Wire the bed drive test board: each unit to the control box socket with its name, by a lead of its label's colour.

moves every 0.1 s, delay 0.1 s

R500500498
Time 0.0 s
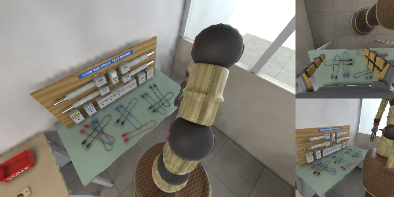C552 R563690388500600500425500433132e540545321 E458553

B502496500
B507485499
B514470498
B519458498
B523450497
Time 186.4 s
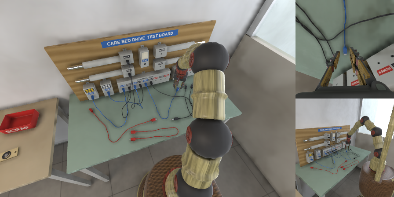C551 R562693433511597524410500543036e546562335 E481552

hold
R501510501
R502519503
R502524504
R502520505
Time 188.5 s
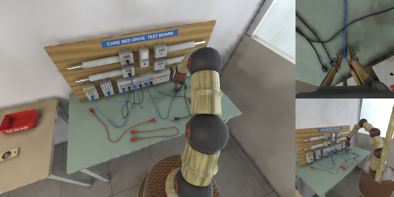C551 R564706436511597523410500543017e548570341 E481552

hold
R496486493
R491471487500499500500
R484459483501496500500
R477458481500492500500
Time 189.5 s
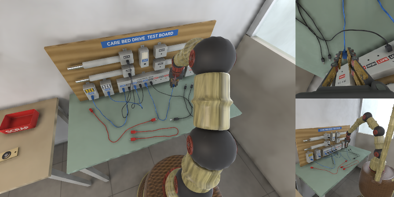C551 R548679424507596526403500525017e541551321 E481552

R466463473499487501500
R465464473499487500500
R463464475499486500500
R460464483500485500500
R459464492499485501500
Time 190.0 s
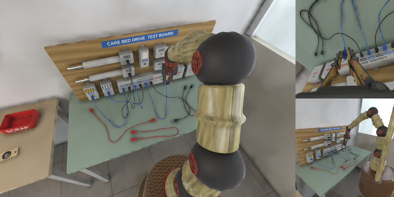C551 R531660411501596526400500502017e536540303 E481552

R458465505499486501500
R458467515499486501500
R458470522500487501500
R461475525500488501500
R470485527500491500500
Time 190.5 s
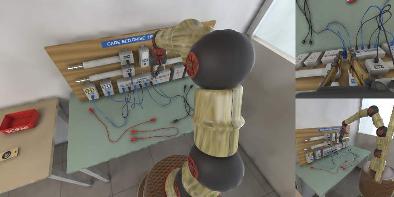C551 R510642415494597525403500477017e531538301 E481552

R480496526500495500500
R491502517501498501500
hold
R501499499
hold
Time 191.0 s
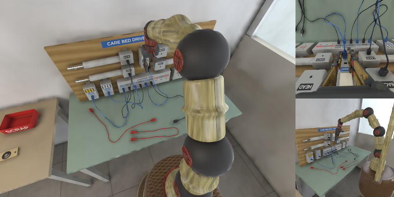C551 R500639425492597524405500469017e528542310 E481552

hold
hold
hold
hold
hold
hold
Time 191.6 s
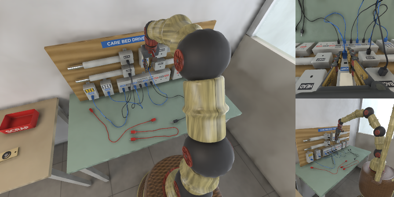C551 R500639425491597525405500469017e528542310 E481552

R501500499
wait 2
R499499505496500499500
R497499511493499498500
R495501513494499498500
R496502511
R497499509501500501500
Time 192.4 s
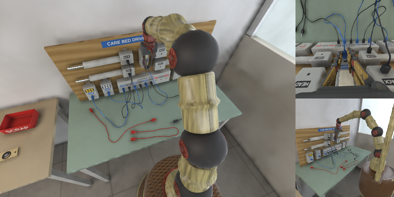C552 R499639429493598517405499468017e526546317 E481552

R497498511502500501500
R496500515
R496500516
R497500514503501501500
R498500510
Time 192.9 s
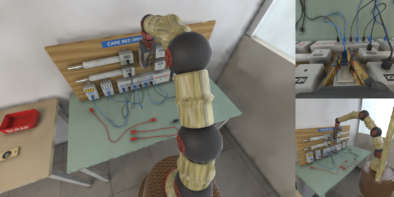C551 R497638434493598516405499468017e524549323 E481552

R500500505
R502500499
R502500498
hold
R502499499
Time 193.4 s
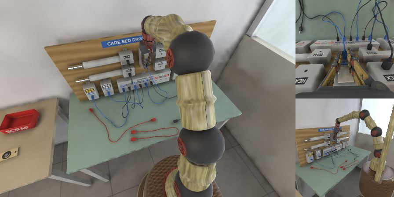C551 R498639433492598519405499468017e525547320 E481552

hold
hold
R502499499501500500519
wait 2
R502499499500500500500
hold
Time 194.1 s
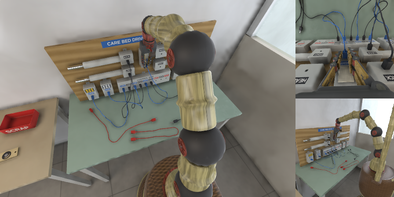C551 R498638433492598520405499468024e526547319 E481552

hold
hold
hold
R504487492503500501500
R509476483505501501500
R523476468505504501500
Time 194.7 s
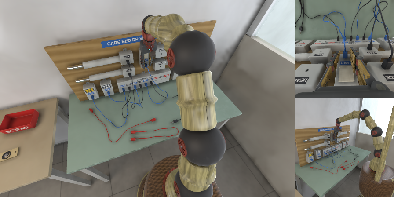C552 R498637432492598520405499468036e526546317 E481552

R535489457502506500500
R543497452500507500500
R544499451499508500500
R545500451499509500500
R545502453499509500500
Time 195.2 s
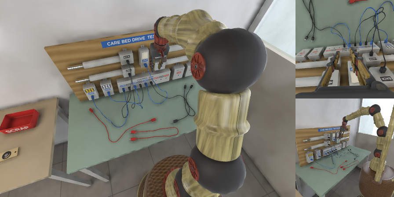C551 R515630412493596526403500477036e534535294 E481552

R548508459499509500500
R551517470499510499500
R549529491499510499500
R544538513499510499500
R539546528499509499500
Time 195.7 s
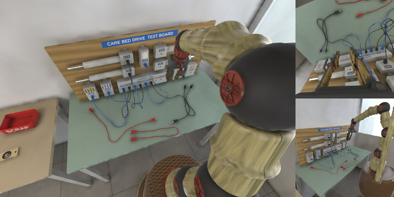C551 R539636396497596527400499494036e539532280 E481552

R535546534499509499500
R533546536500508499500
R533545536501508499500
R533545537501508500500
R533544537501508500500
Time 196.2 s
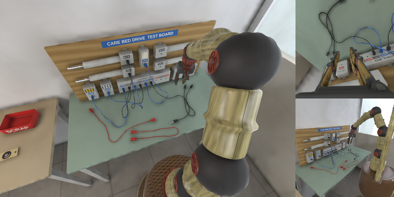C551 R557658411502597525400499509036e544540303 E481552

R534543538501508499500
R534542539501508499500
R534542539501508499500
R531542537501508499500
R523540529501506499500
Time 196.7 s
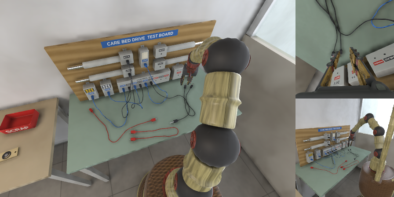C551 R574680430505597525403499522036e552556327 E481552

R514535520
R506522509
R502509503
R500501500501500500500
hold
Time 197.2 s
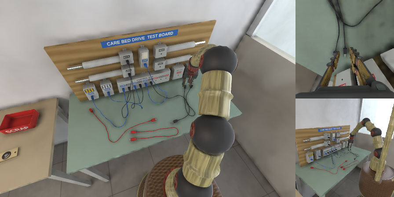C551 R581693439507597524404500528036e556567338 E481552

hold
hold
R499500499
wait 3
R499500499
hold
hold
R499500499
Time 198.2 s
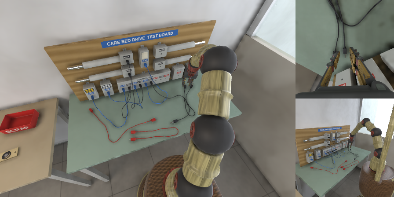C551 R580694439507597525404500528036e556567338 E481552

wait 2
R500509501500501500500
R501518504
R501524505501501500500
R501521505501501499500
R500518503
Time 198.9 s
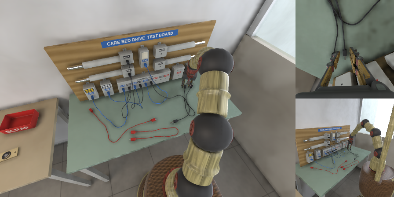C551 R581700441507597525404499529036e557571341 E481552

R500515503
R500508502
R500503500
hold
R499500498500500500464
hold
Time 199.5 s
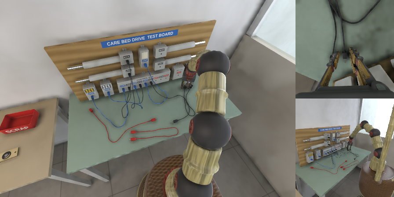C551 R581706442508597525404500529036e557575344 E481552

hold
hold
R500500499
hold
hold
hold
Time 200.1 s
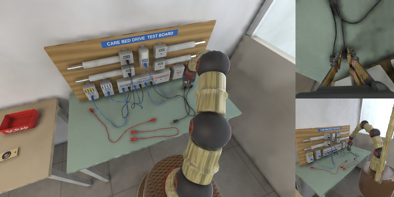C551 R581706442508597525404500529018e557575344 E481552

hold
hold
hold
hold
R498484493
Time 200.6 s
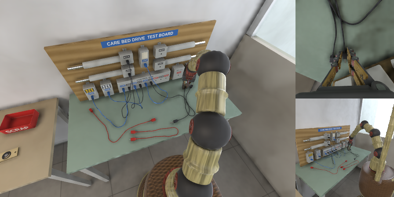C551 R581706442508597525404500529017e557575344 E481552

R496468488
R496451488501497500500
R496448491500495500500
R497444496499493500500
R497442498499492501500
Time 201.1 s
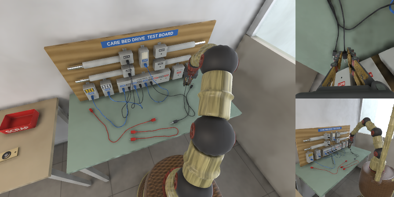C551 R580689439507596527403500526018e556564336 E481552

R497442498499492501500
R496441498500492500500
R490443495500491500500
R481446493500490500500
R467457489499490500500
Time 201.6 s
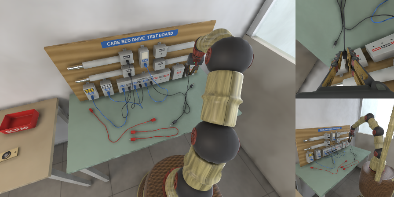C551 R578662438504596527401500513017e553553325 E481552

R456469487499490500500
R448483484500490500500
R445493483500490500500
R444506482500490501500
R448518484499490501500
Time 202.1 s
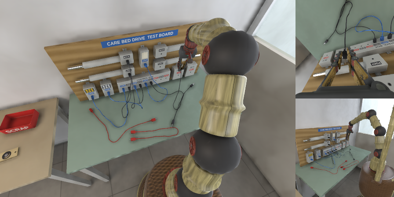C551 R556645431499596527400501494017e545545314 E481552

R459534487499490501500
R471546490500490501500
R484556494500491501500
R492558497500491501500
R496555503500493500500
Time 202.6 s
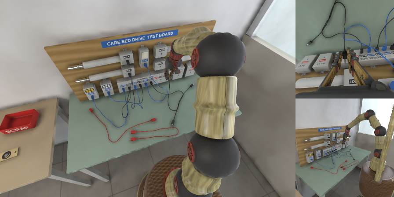C551 R537662426494597525403500477017e540547316 E481552

R496549507501495500500
R495538512
R495528514501499500500
R497514510
hold
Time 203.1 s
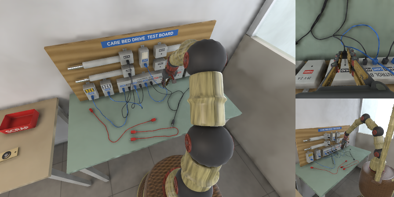C551 R534685430492597525405500469017e539557328 E481552

Re501496506
hold
hold
hold
hold
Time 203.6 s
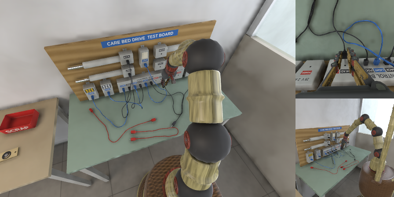C551 R534686431492596525405500469017e539557330 E481552

R498499505494500498500
R497498511489499497500
R497499514489500497500
R497500512494500498500
R496499512498500499500
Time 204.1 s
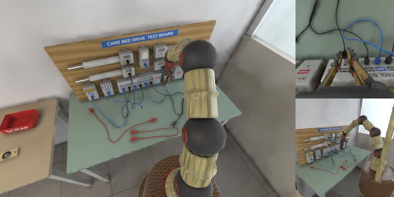C552 R533686435495599514405499469017e538562336 E481552

R495500514501500500500
R494501517505500502500
R495502515508500503500
R495501516508500502500
R493501521
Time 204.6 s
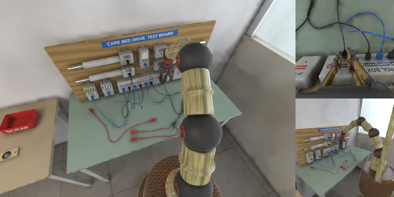C551 R531686441494599515405499469018e537565341 E481552

R495501516
hold
R499501505
R501501500
R501500499
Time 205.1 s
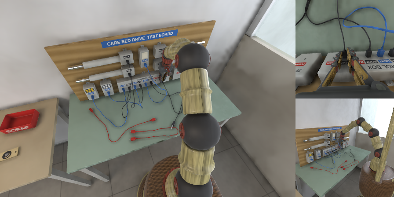C551 R530686445494598517405499469017e536567342 E481552

R500500499
R500500499
hold
hold
R500500499501500501519
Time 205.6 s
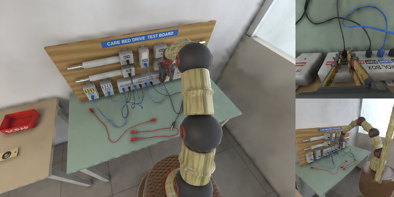C551 R530686443494598519405500469017e537565340 E481552

hold
hold
hold
hold
hold
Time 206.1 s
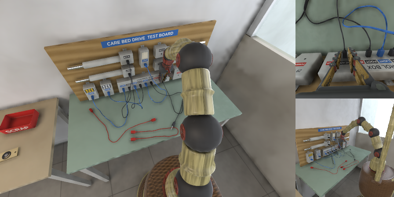C551 R530686443493598519405499469028e537565340 E481552

hold
hold
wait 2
R503485492503501501500
R506471484505503501500
R509465479505507501500
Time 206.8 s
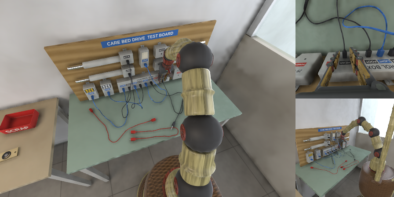C552 R530684442492598520405499469036e537563337 E481552

R509474475502512500500
R512478466500519500500
R514478455499524500500
R514484453499523500500
R510494457499520500500
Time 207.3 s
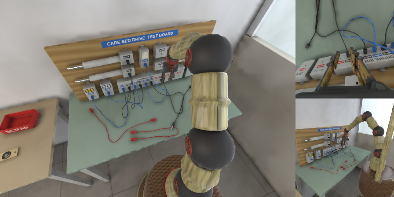C551 R536669427498596527400499494036e538549319 E481552

R505502454499522500500
R500506445499526500500
R491510437499529500500e491484466
R481513436500530500500e488488468
R471517439499531500500e486494474
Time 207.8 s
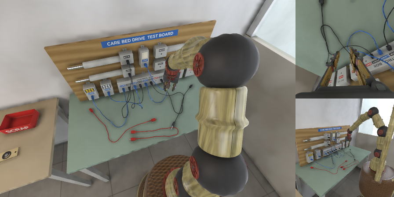C551 R537670402509596525407499536036e536540301 E481552

R464521442499531500500e484500482
R458523448499531500500e481502492
R453525453499531500500
R451527459499530501500
R453527465499528501500
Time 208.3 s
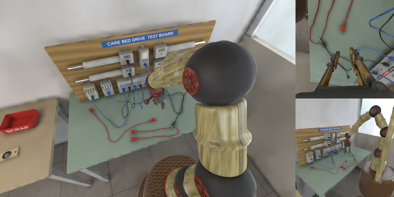C551 R518680374521596517439499579036e528539293 E481552

R468530475499520501500
R483532486499512501500
R495523494499506502500
hold
hold
